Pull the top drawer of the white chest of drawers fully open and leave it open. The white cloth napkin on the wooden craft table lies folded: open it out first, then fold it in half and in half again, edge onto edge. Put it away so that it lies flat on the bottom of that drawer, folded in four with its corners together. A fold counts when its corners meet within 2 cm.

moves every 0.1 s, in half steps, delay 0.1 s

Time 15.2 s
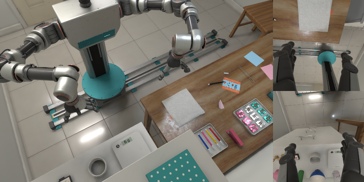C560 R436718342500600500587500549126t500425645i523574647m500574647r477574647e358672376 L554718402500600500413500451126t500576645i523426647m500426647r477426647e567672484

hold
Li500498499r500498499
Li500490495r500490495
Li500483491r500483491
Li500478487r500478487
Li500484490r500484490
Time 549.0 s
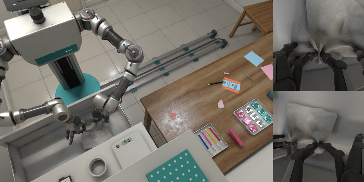C560 R418798347528595488427513433000t500490645i523600632m500507645r477599632e318729339 L439807367476596484420471447001t500511645i523436646m500493644r477437646e502720434

R500500508 L500504508500516500500r500498500
R500500508e497516505 L500502508500518502500
R500500508e496524507 L500502510500518502500
R500502508e497518505 L500504508500516502500
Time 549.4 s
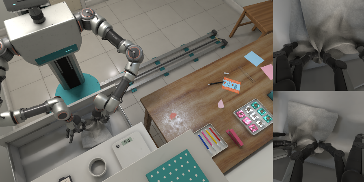C560 R418798349528595488427513433000t500490645i523600632m500507645r477599632e318731339 L439807368474596488414472458001t500511645i523436646m500493644r477437647e503721435

R500502510e497518505 L500504508500516502500
R500500508e496520507 L502504509500514502500
R501500504 L501504506498510500500
hold
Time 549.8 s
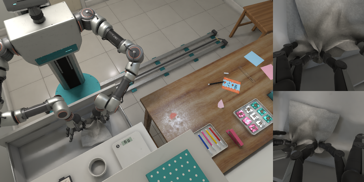C560 R417798350528595488427513433000t500490645i523600632m500507645r477599632e317735341 L438807370473596491410472467001t500511645i523436646m500493644r477438647e503721436

L500504500500500502500
hold
hold
R500488500 L502490499
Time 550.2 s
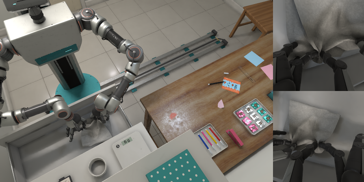C560 R418798350528595488427513433000t500490645i523600632m500507645r477599632e317736341 L438807370473596491410472468001t500511645i523436646m500493644r477438647e503721436

R500474498 L502478499
R503470495 L503470495
R506472491 L504470491
R507474487 L505474489
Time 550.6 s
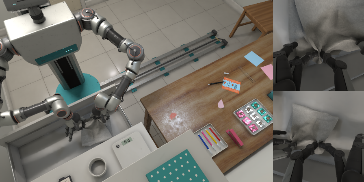C560 R418794350528595488427513433000t500490645i523600632m500507645r477599632e317734340 L439803370473596490410471468001t500511645i523436646m500493644r477436647e504719436

R505478489 L505480489
R503488495 L504488493
hold
hold
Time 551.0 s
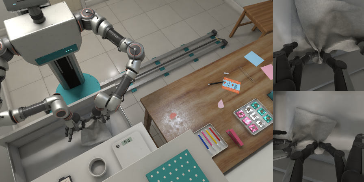C560 R419789348528595488427513433000t500490645i523600632m500507645r477599632e318731340 L440798368473596490410471468001t500511645i523436646m500493644r477436647e504717436

hold
R496480493508500502500 L502476492497500495500
R491458485513500505500e499462489 L504450483496498491500
R489444485515500508500 L506436477495498488500e497444489
R491438487515498508500 L508432477493498488500
